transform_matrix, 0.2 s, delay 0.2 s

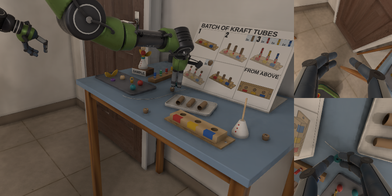R 657 -400 839, 21 15 -97, -93 -26 -25, 11, tips 0 -30 147, 12 -2 140, -12 -2 139. L 542 283 910, 57 10 -81, 51 -82 25, 30, tips 0 24 146, 12 -23 146, -12 -23 147. Base. Camera -231 -778 1185, 79 46 -39, 51 -86 2
right matrix: 0.286 -0.934 0.213 0.657 -0.954 -0.258 0.149 -0.400 -0.085 -0.246 -0.966 0.839; gripper: 0.011; thumb: 0.000 -0.030 0.147; index: 0.012 -0.002 0.140; middle: -0.012 -0.002 0.139
left matrix: 0.644 0.509 0.571 0.542 0.558 -0.823 0.105 0.283 0.524 0.251 -0.814 0.910; gripper: 0.030; thumb: 0.000 0.024 0.146; index: 0.012 -0.023 0.146; middle: -0.012 -0.023 0.147
base: 0.000 0.000 0.000

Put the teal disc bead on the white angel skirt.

right matrix: 0.270 -0.935 0.228 0.653 -0.962 -0.252 0.106 -0.408 -0.042 -0.248 -0.968 0.855; gripper: 0.000; thumb: 0.000 -0.027 0.147; index: 0.012 -0.005 0.138; middle: -0.012 -0.006 0.137
left matrix: 0.644 0.509 0.571 0.542 0.558 -0.823 0.104 0.283 0.523 0.252 -0.814 0.910; middle: -0.012 -0.023 0.146
